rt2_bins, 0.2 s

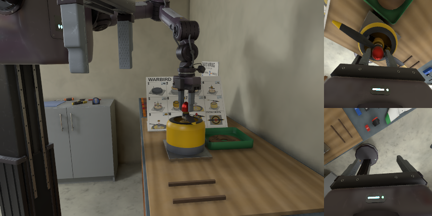R 421 -292 370, 0 0 -100, 0 -100 0, 110. L 424 268 188, 0 0 -100, 80 -59 0, 42. Base. Camera 592 -578 374, -29 93 -21, 95 30 -1

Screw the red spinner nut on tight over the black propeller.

0 128 128 128 128 128 128 0 128 128 129 128 128 209 157 128 128 128
